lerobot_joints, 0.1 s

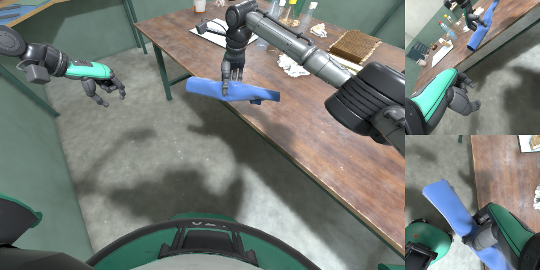R joints 80 14 -70 61 68 -96 44, 552 -47 153, -57 1 -82, 82 -2 -57, 28, tips 20 18 125, 19 63 127, 4 58 127, -13 55 122, -28 52 109. L joints 30 84 -25 114 99 -58 -23, 444 304 193, -1 0 -100, -70 72 0, 20, tips 15 -22 124, 16 -72 125, 6 -43 74, -10 -41 66, -21 -39 60. Torso joints 284. Base. Head 4 52. Camera 111 5 526, 55 4 -83, 6 -100 -1
{"right_j1.pos": 80.4, "right_j2.pos": 13.9, "right_j3.pos": -69.7, "right_j4.pos": 60.7, "right_j5.pos": 67.7, "right_j6.pos": -95.7, "right_j7.pos": 44.1, "right_grip.pos": 29, "right_thumb_x.pos": 20.1, "right_thumb_y.pos": 17.9, "right_thumb_z.pos": 124.8, "right_index_x.pos": 18.8, "right_index_y.pos": 62.8, "right_index_z.pos": 126.7, "right_middle_x.pos": 4.4, "right_middle_y.pos": 58.2, "right_middle_z.pos": 126.7, "right_ring_x.pos": -12.5, "right_ring_y.pos": 55.2, "right_ring_z.pos": 122.1, "right_little_x.pos": -28.1, "right_little_y.pos": 51.6, "right_little_z.pos": 109.4, "left_j1.pos": 30.1, "left_j2.pos": 83.8, "left_j3.pos": -25.0, "left_j4.pos": 114.0, "left_j5.pos": 99.0, "left_j6.pos": -58.2, "left_j7.pos": -22.9, "left_grip.pos": 21, "left_thumb_x.pos": 14.6, "left_thumb_y.pos": -22.1, "left_thumb_z.pos": 123.8, "left_index_x.pos": 15.6, "left_index_y.pos": -71.7, "left_index_z.pos": 125.2, "left_middle_x.pos": 6.0, "left_middle_y.pos": -43.5, "left_middle_z.pos": 74.1, "left_ring_x.pos": -9.9, "left_ring_y.pos": -40.6, "left_ring_z.pos": 66.0, "left_little_x.pos": -21.4, "left_little_y.pos": -39.1, "left_little_z.pos": 59.7, "t1.pos": 284.2, "forward.pos": 0.0, "left.pos": 0.0, "turn_left.pos": 0.0, "pan.pos": 3.7, "tilt.pos": 51.8}

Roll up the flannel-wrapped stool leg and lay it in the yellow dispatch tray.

{"right_j1.pos": 80.5, "right_j2.pos": 13.6, "right_j3.pos": -69.8, "right_j4.pos": 60.1, "right_j5.pos": 67.7, "right_j6.pos": -95.6, "right_j7.pos": 43.9, "right_grip.pos": 13, "right_thumb_x.pos": 18.2, "right_thumb_y.pos": 52.8, "right_thumb_z.pos": 114.5, "right_index_x.pos": 19.5, "right_index_y.pos": 40.8, "right_index_z.pos": 118.7, "right_middle_x.pos": 4.7, "right_middle_y.pos": 46.2, "right_middle_z.pos": 121.2, "right_ring_x.pos": -11.9, "right_ring_y.pos": 50.6, "right_ring_z.pos": 120.2, "right_little_x.pos": -27.6, "right_little_y.pos": 51.9, "right_little_z.pos": 108.8, "left_j1.pos": 30.2, "left_j2.pos": 83.5, "left_j3.pos": -25.1, "left_j4.pos": 113.7, "left_j5.pos": 98.9, "left_j6.pos": -58.5, "left_j7.pos": -23.0, "left_grip.pos": 21, "left_thumb_x.pos": 14.6, "left_thumb_y.pos": -22.2, "left_thumb_z.pos": 123.9, "left_index_x.pos": 15.2, "left_index_y.pos": -71.2, "left_index_z.pos": 125.1, "left_middle_x.pos": 5.9, "left_middle_y.pos": -43.6, "left_middle_z.pos": 74.1, "left_ring_x.pos": -9.9, "left_ring_y.pos": -40.7, "left_ring_z.pos": 66.2, "left_little_x.pos": -20.7, "left_little_y.pos": -39.4, "left_little_z.pos": 58.9, "t1.pos": 284.2, "forward.pos": 1.6, "left.pos": 1.1, "turn_left.pos": 0.0, "pan.pos": 3.6, "tilt.pos": 51.8}
